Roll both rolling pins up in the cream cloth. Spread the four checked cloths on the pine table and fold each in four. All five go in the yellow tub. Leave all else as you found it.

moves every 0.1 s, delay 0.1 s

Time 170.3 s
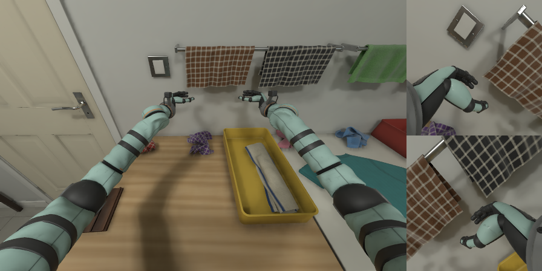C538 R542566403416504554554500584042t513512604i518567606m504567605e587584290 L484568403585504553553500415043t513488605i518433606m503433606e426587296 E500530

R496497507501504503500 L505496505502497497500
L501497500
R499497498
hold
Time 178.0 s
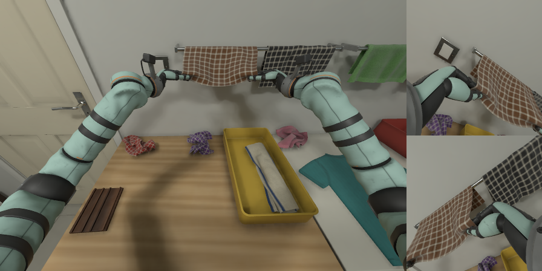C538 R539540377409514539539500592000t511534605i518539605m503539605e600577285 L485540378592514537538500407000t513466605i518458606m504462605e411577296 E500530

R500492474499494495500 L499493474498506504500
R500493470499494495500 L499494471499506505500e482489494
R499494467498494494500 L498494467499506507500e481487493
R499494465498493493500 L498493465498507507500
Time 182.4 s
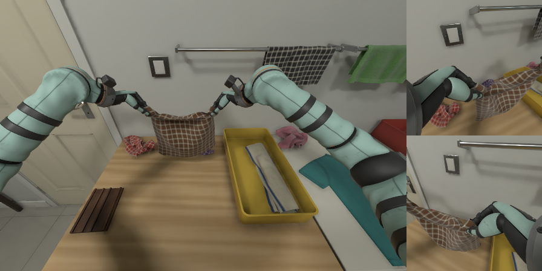C538 R506564361436577501501500600000t511535605i518539605m503539605e589562296 L452564362564577500499500400000t512466605i518458606m504463604e387566283 E500530

hold
R501503504500500499500 L501503504
R502509510 L500508510500500501500
R502514512500500498500 L500513513500500502500
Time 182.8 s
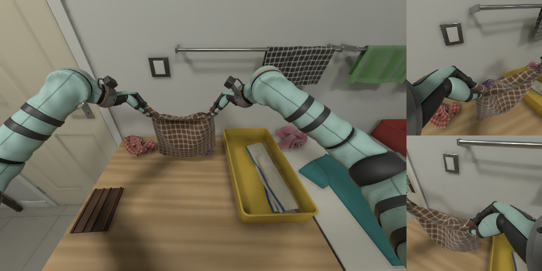C538 R507566363436577500501500600000t511535605i518539605m503539605e588563296 L452566363564577500499500400000t512466605i518458606m504463604e388567284 E500530

R502516511500500497500 L501516511500500503500
R501515505 L500516505
R501514498 L500515498
R501514489499500500500 L501514489499500500500
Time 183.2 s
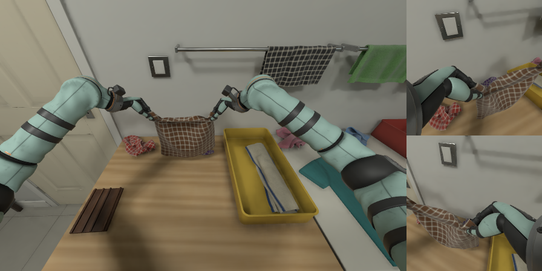C538 R507573366438579500501500600000t511535605i518539605m503539605e586566296 L451573367562579499499500400000t512466605i518458606m504463604e391569285 E500530

R501514482497500500500 L501513482497500500500
R501513479497500500500 L500513479496500500500
R501513478496500500500 L500513478496500500500
R501515480496500499500 L500514480496500501500
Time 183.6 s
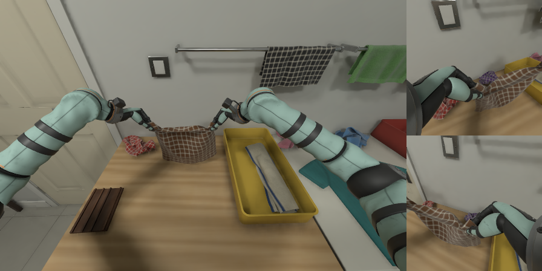C538 R507580359438578497501504600000t511535605i518539605m503539605e590570294 L451580360562579496499496400000t512466605i518458606m504463604e387573281 E500530

R500515483496500500500 L500515482496500501500
R500515484495500500500 L501515484496500500500
R501516484495500500500 L500515484495500500500
R501516484495500500500 L500516484495501500500
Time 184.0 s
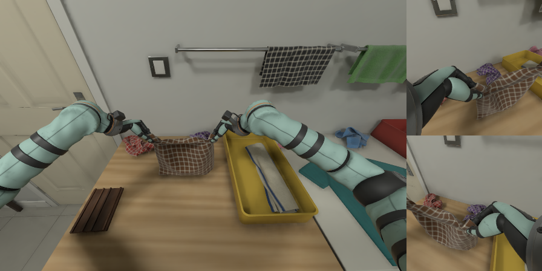C538 R507587353438578493501510600000t511535605i518539605m503539605e593573292 L451586353561579492500491400000t512466605i518458606m504463604e383575276 E500530

R501516484495499500500 L501517484495501500500
R501517484495499500500 L501517484494500500500e498509494
R501516485494500500500 L500516485494500500500
R500516485494500500500 L500516485495500500500
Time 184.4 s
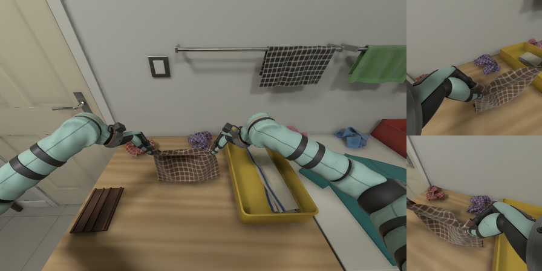C538 R507596345438577486501518598000t511535605i518539605m503539605e595576289 L451595345561577485500481402000t512466605i518458606m504463604e381577272 E500530

R500517485495500499500 L500517485495500500500
R501517484494500499500e501511495 L501516485494500500500
R501516485494500500500 L501516485494500500500
R500516485495500500500 L500516484495501500500
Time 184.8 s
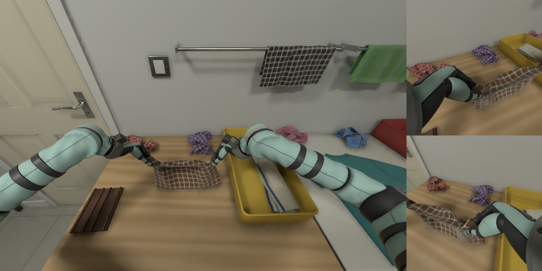C538 R507604338438576479501527596000t511535605i518540605m503539605e597580287 L451603339562576479500473404000t512465605i518458606m504463604e379580268 E500530

R500516484495499500500 L500516484495501500500
R501516484494500500500 L500516484494500500500
R501516484494500500500 L500516484494500501500
R501517483495500500500 L501516484495500501500
